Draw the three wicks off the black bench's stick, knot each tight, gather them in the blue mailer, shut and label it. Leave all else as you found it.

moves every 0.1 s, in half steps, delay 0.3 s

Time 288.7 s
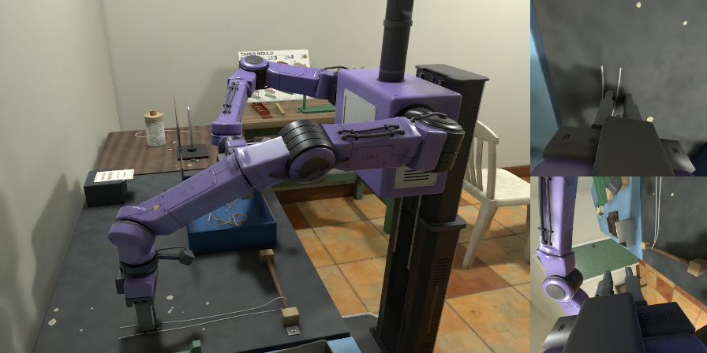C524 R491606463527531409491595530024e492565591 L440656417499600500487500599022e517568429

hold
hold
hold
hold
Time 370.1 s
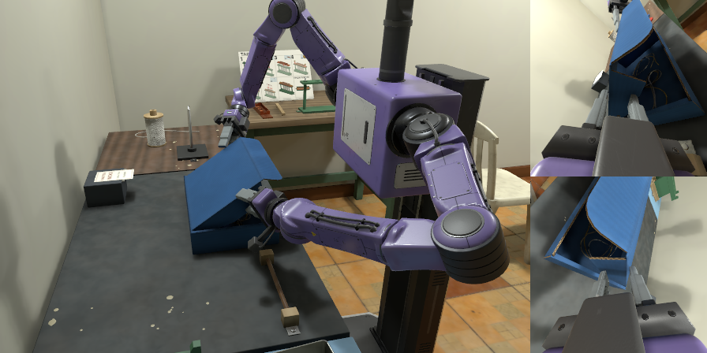C524 R470622567475561425467422447039e518517580 L488623484445520581548587510038e577588384

L496466485490500474500e497448493
L497458504489500468500
L496452513486500461500
L497446520485498457500
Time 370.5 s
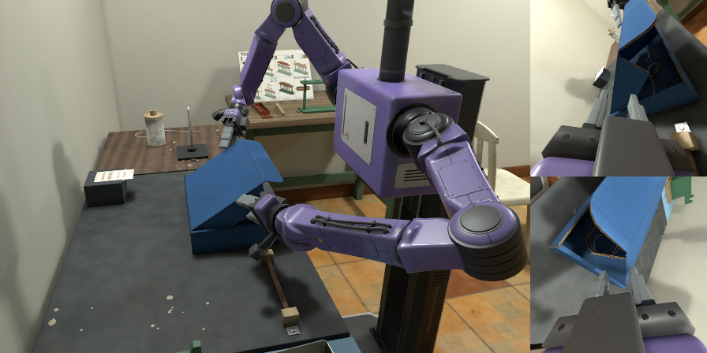C524 R470622567476566428472425440039e519516578 L488622477446524580551586508038e580582382

L494442521482496452500
L494440521480494450500
L496438522478494450500
L498440524478494450500
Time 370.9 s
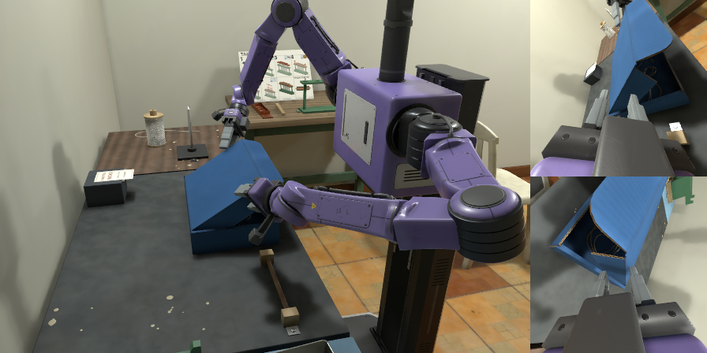C524 R470623567476566429472425440039e519516578 L488615479453539579566575503038e575574383

L499444528478494452500
L500456538477490456500
L500474551472486461500
L502492563467480468500
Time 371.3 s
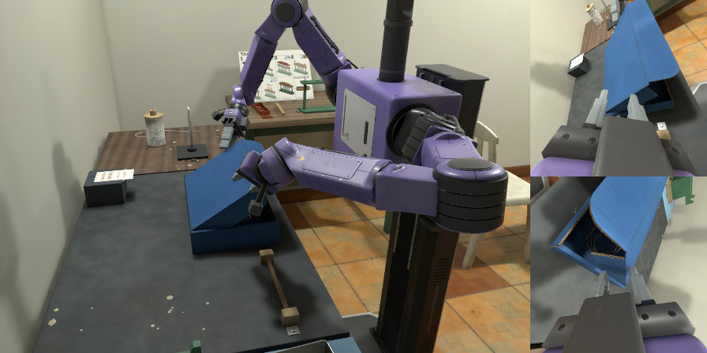C524 R470623567476566429472425440039e519516578 L487606483463558572583556497038e566563385

L502504571462476473500
L502510573460474475500
L502514575459474477500
L502514575459474477500e428402632
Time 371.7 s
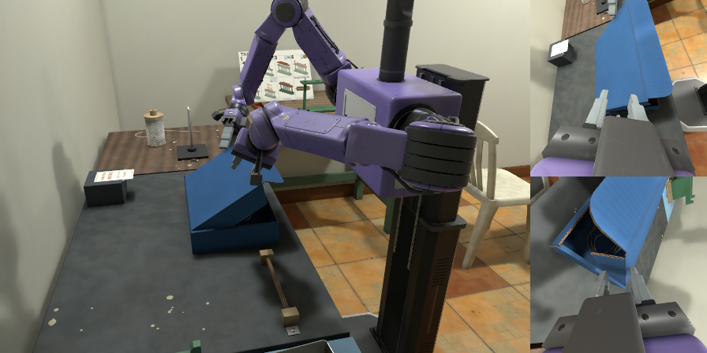C524 R470623567476566429472425440039e519516578 L488602490472575561593537497038e554548394

L504514576461474477500
L506514576461474477500
L505512578461474477500
L505512578459474477500
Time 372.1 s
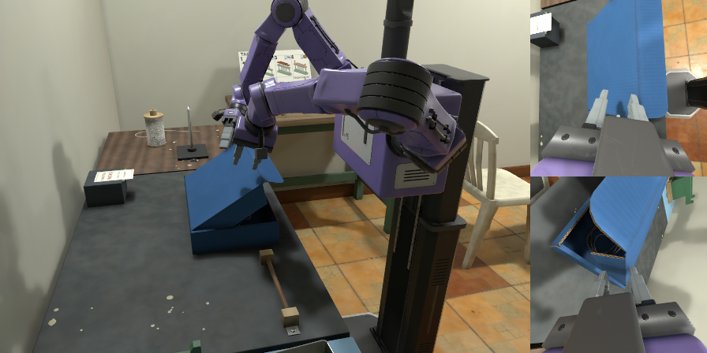C524 R470623567476566429472425440039e519516578 L488604501476589540597525503038e543533413

L506510576459476477500
L506510572463478478500
L506508560471480481500
L507506546478486486500
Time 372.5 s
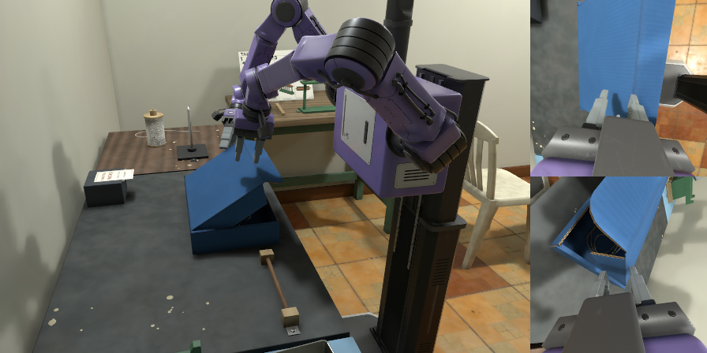C524 R470623567476566429472425440039e519516578 L488605513484597517598514512038e535524437

hold
hold
hold
hold
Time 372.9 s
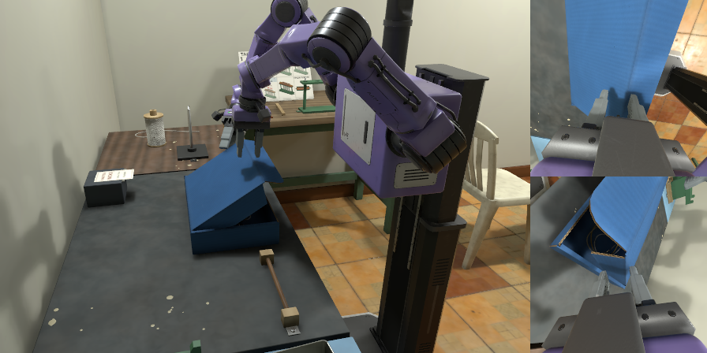C524 R470623567476566429472425440039e519516578 L489607522492600500598507520038e533524454

hold
L504506511500500498526
L513512522501500496500
L521524534501500494500e486516524
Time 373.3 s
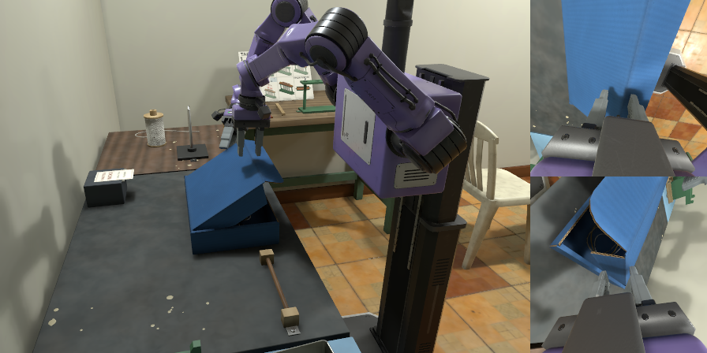C524 R470623567476566429472425440038e519516578 L489607523493600499598507521038e533524455

R500500500 L526532541501500494500
L525538533
L521538522500500500500
R503500509 L516536511
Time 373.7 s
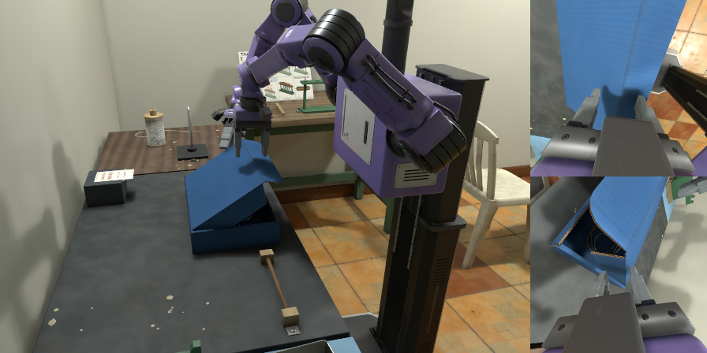C524 R470623567476566429472425440039e519516578 L492609526496600499598504521064e531526457

R505498519 L513530504
R499492540504498501500 L510522502500502502500
R489484557508498501500
R478478559510496502500
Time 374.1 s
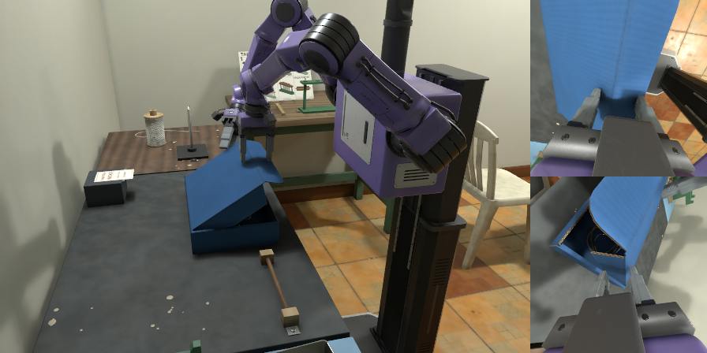C524 R470623568476566429472425440038e519516578 L494615529496600499598504521064e530527460

R471476552510496502500
R476482533508496501500 L500502500
R485488518
hold
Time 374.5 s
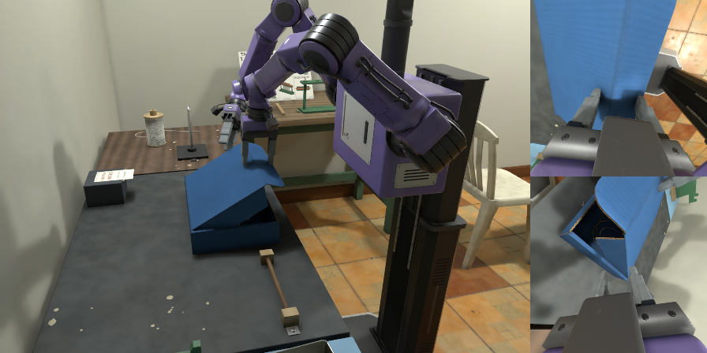C524 R468620576477568431474427437038e519516580 L495616529495600499598505520064e530527461

hold
hold
hold
Re508496515
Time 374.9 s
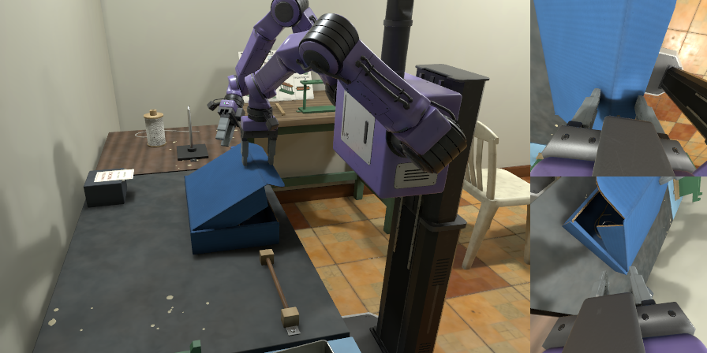C524 R466618579477570432475428435038e519516580 L495616529495600499598505520064e530527461

Re522490548
Re537486583
Re550488605
Re554496612
R500500500500500500461e554506612
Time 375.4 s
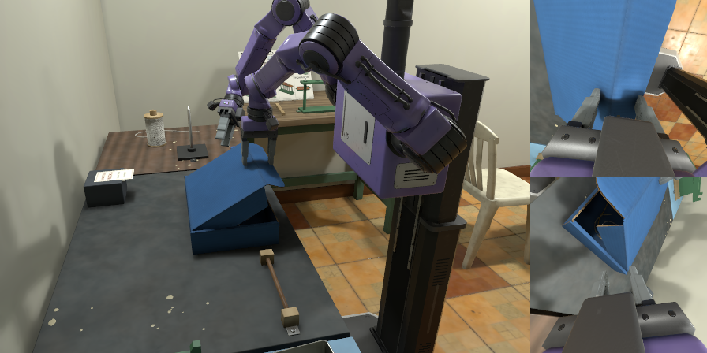C524 R466619578477570432475428435038e521515585 L495616529495600499598505520064e530527461

R493500495501502496500e539510583
R486500490502508490500e517508543
R471500481503516480500e489504494
R460500471505522470500
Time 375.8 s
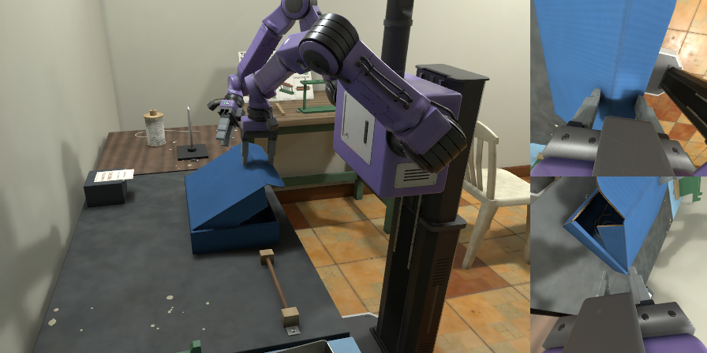C524 R466619578478570432474428435005e529515601 L495616529495600499598505520064e530527461

R451500464504528462500
R446502459505530460500
R447502455503532458500
R447502455503532458500
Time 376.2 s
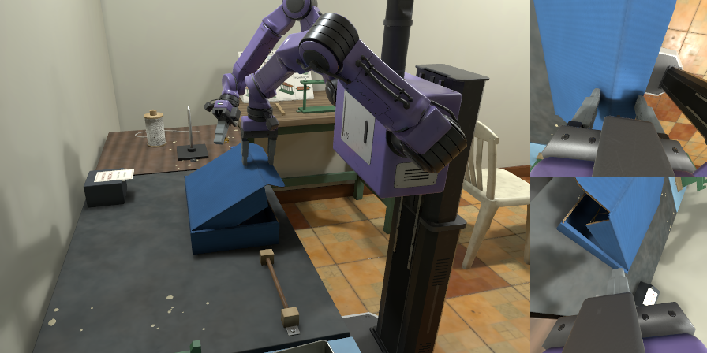C524 R461619575480574435460434437000e526515598 L495616529495600499598505520064e530527461

R447502455503532458500
R447502455505532458500
R445502454505532458500
R447500455505532458500
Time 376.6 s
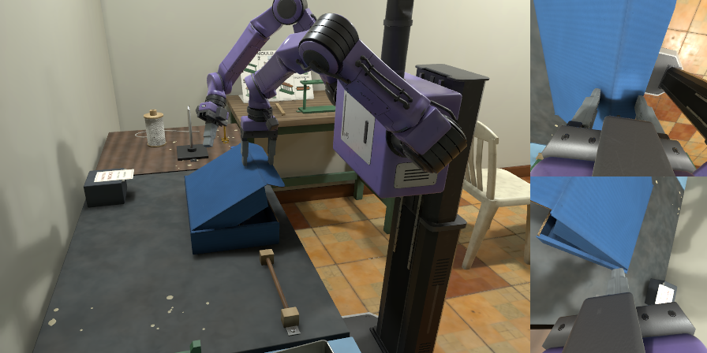C524 R453619569487578439436446444000e518517584 L495616529495600499598505520064e530527461

R447500455503532458500
R447500455503532458500
R447500455503532458500
R447500455505532458500
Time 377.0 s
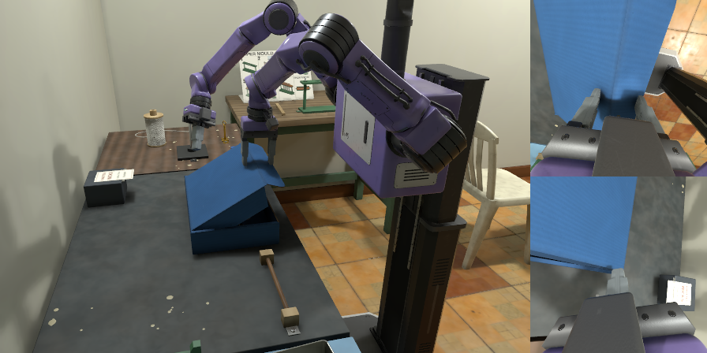C524 R445619562495582443418464455000e511523573 L495616529495600499598505520064e530527461

R449502453505532458500
R452504449505530460500
R467512432505526468500
R484524410506518479500e490536452
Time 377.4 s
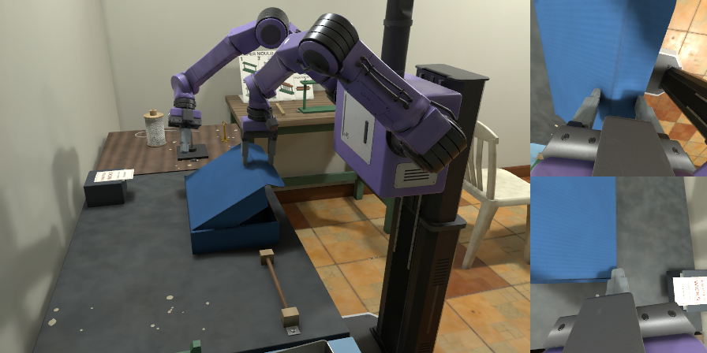C524 R437619556504583445406484469000e504531565 L495616529495600499598505520064e530527461

R504538387508510489500e504522436
R519546373509504495500
R526554368508502499500
R529560373508502501500e517516434
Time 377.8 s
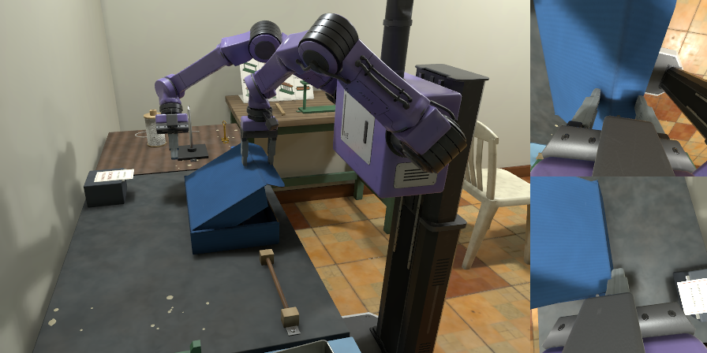C524 R433622544510584447402499480000e501538559 L495616529495600499598505520064e530527461

R526572389e507518461
R523582411504500501500e493520491
R520582438e484522510
R521576459e480520521
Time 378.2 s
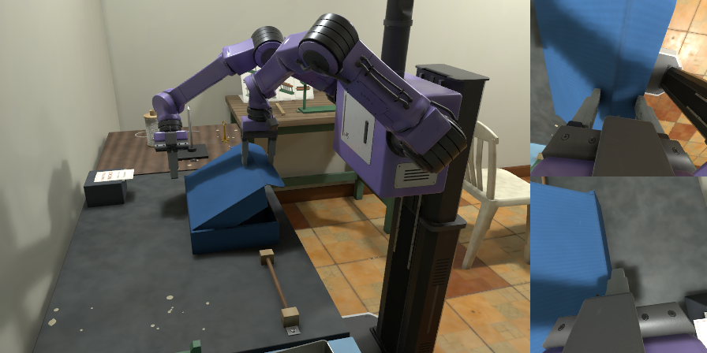C524 R437630525510586450402500481000e504541548 L495616529495600499598505520064e530527461

R520560479e487514516
R520540489e492506513
R514524498
R508510499
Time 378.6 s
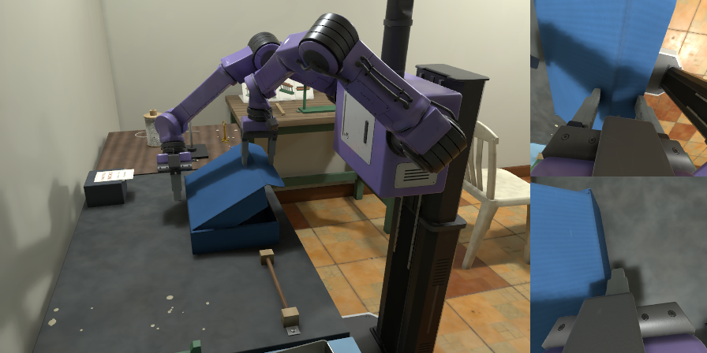C524 R440642517510587451402501481000e501544550 L495616529495600499598505520064e530527461

hold
hold
hold
Le488512488
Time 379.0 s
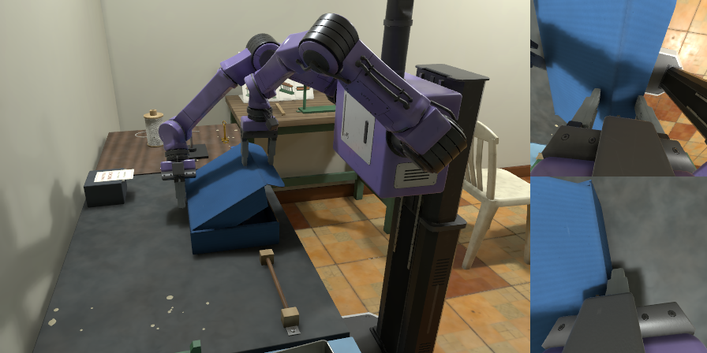C524 R442645516510587451402500481000e501544551 L495616529495600499598505520064e530527461

Le476528476
Le463544464
Le460554461
L496506499500500502500
L492514499499500506500e478534484
L484526497498500510500
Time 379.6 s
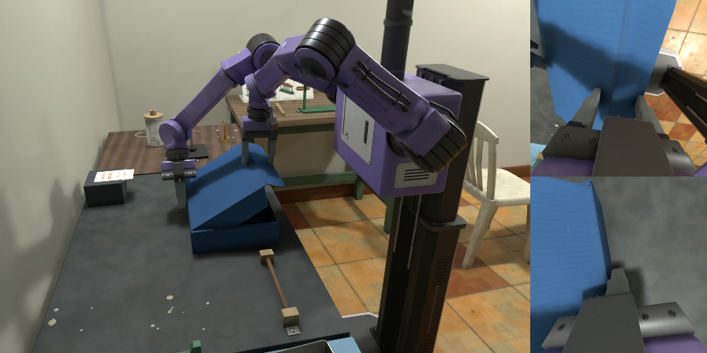C524 R442645516510587451402500481000e501544551 L495616529495600499598505520064e526532457

L476538496498500512500
L470544495498500514500
L465546492497500516500
L465544492497500516500
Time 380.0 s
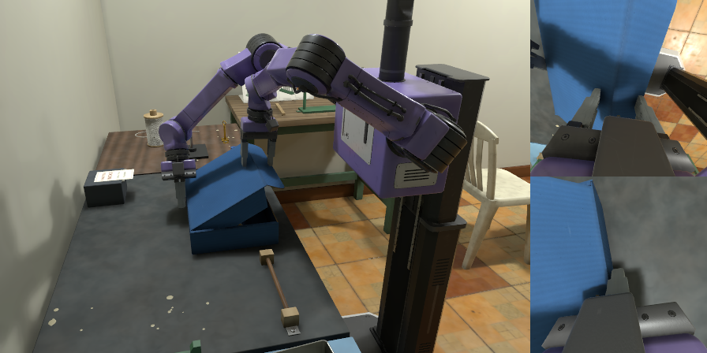C524 R442645516510587451402500481000e501544551 L494618529492600498598508520064e523536455

L467544492497500518500
L475546494497500520500e491514515
L483548495494500525500e495510519
L492548497493500527500
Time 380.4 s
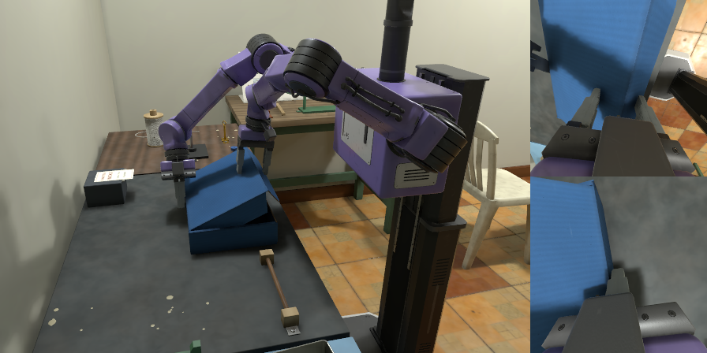C524 R441645516510587451402500481000e501544551 L490625528486599497597515520065e522538457

L502548498494500525500
L512542502498500510500
L520534503501500492500
L524526504507500471500
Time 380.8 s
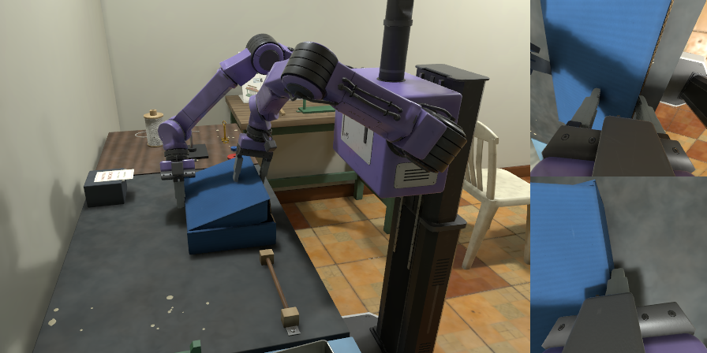C524 R441645516509587451402500480000e501544551 L488632528475597495595525519065e522539460

L524520504509500459500
L520514503509500455500
L516510503508500461500
L510506502507500473500
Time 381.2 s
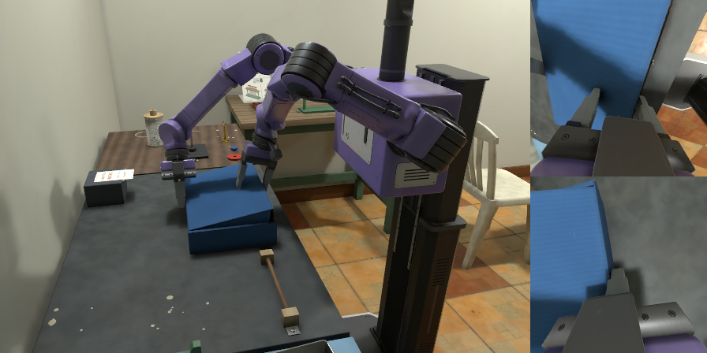C524 R442645517510587451402500481000e501544551 L491636529478597496595523520065e520542460

hold
L504502501
hold
hold
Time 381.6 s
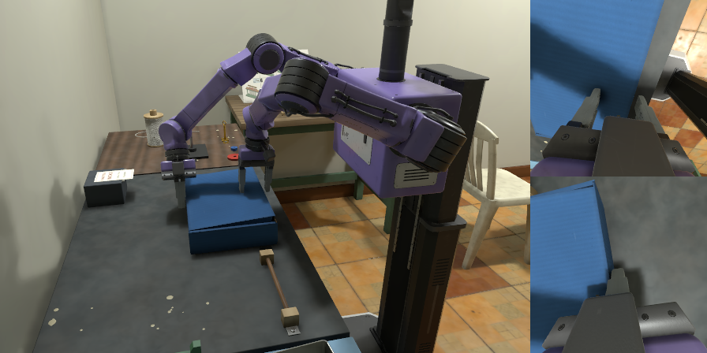C524 R442645517510587451402500481000e501544551 L493637529496600499598504520064e518547457

hold
L504506501501500496500e494514497
L502512500
L502516500
R500502500 L500518500501500496500
L500518500501500496500
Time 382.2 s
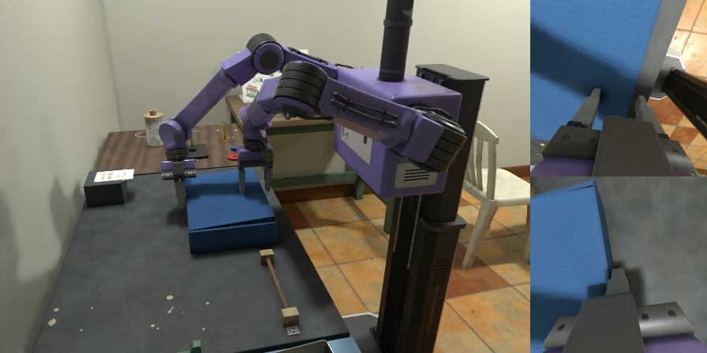C524 R442645517510587451402500481000e501544551 L493638529498600500598502520064e517548456

L500520500
L500520500501500496500
L500520500501500496500
L500518500
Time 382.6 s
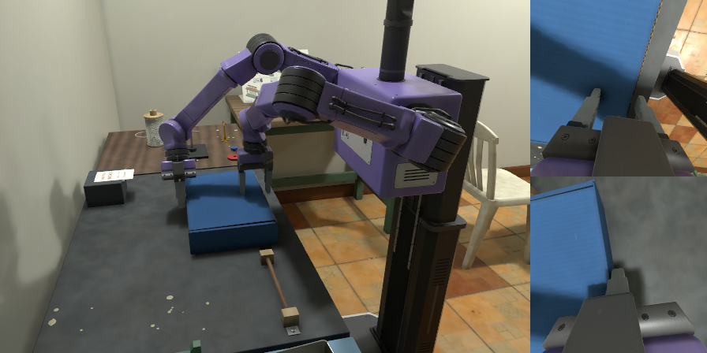C524 R442645517510587451402500481000e501544551 L493640529499600500598501520064e517550456

R498500500 L500500500500500498500
hold
hold
hold
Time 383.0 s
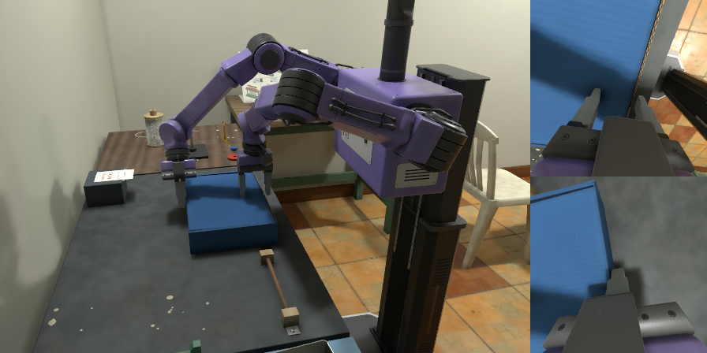C524 R442645517510587451402500481000e501544551 L493641529499600500598500520064e517550457

hold
hold
R500486500 L500488500
R500468502 L500474500
